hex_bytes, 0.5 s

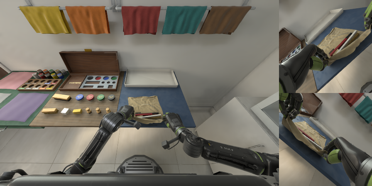R 160 554 256, -8 91 40, -20 -41 89, 0, tips 15 45 122, 21 56 125, 4 53 124, -13 51 122, -28 53 110. L -53 548 276, 10 99 9, -25 11 -96, 0, tips 15 -45 122, 21 -57 125, 4 -54 124, -13 -52 122, -27 -53 109. Base. Head 0 49. Camera 1405, 0 75 66, 100 0 0

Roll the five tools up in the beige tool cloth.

7A5901803A4E8A27E6FFF800800800800800800800800800800800800800800800800800800800800800FEE800800800800800800800800800800800800800800800800800800800800
